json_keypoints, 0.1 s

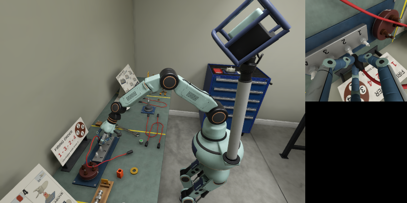R 682 145 99, 44 34 -83, 68 47 55, 13, tips 0 -12 144, 14 5 145, -14 6 145. Base. Camera 310 907 857, 6 -86 -50, -100 -8 2
{"arm": {"points": [629.3, 103.6, 199.1, 670.4, 137.0, 90.1, 692.8, 152.5, 108.3], "thumb": [0.0, -12.4, 144.4], "index": [14.3, 5.4, 144.8], "middle": [-14.3, 5.8, 144.7]}, "base": [0.0, 0.0, 0.000]}

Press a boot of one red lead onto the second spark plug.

{"arm": {"points": [630.2, 103.1, 188.9, 674.6, 139.4, 83.0, 688.5, 149.1, 94.1], "thumb": [0.0, -8.3, 142.4], "index": [-8.7, 1.2, 131.8], "middle": [8.7, -0.1, 130.8]}, "base": [-0.2, -0.1, 0.000]}
